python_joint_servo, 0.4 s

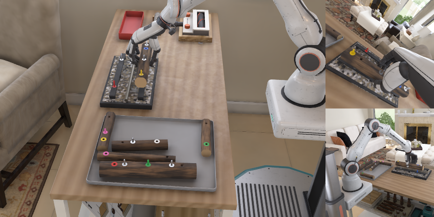R joints 25 31 97 37 27 -70, 710 -213 115, 1 -1 -100, 100 4 1, 46, tips 22 33 176, 29 100 178, 6 100 178, -17 99 173, -39 99 156. Torso joints 527. Base. Camera 516 1390 1072, 5 -80 -60, -100 -8 2
arm.servo_j([0.433, 0.549, 1.687, 0.644, 0.466, -1.227])
arm.gripper.move(0.046)
arm.move_thumb(0.022, 0.033, 0.176)
arm.move_index(0.029, 0.100, 0.178)
arm.move_middle(0.006, 0.100, 0.178)
arm.move_ring(-0.017, 0.099, 0.173)
arm.move_little(-0.039, 0.099, 0.156)
torso.move(0.527)
base.move(0.000, 0.000, 0.000)

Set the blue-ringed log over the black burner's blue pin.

arm.servo_j([0.433, 0.560, 1.693, 0.677, 0.452, -1.255])
arm.gripper.move(0.031)
arm.move_thumb(0.022, 0.069, 0.165)
arm.move_index(0.029, 0.079, 0.173)
arm.move_middle(0.006, 0.090, 0.175)
arm.move_ring(-0.017, 0.093, 0.171)
arm.move_little(-0.039, 0.099, 0.155)
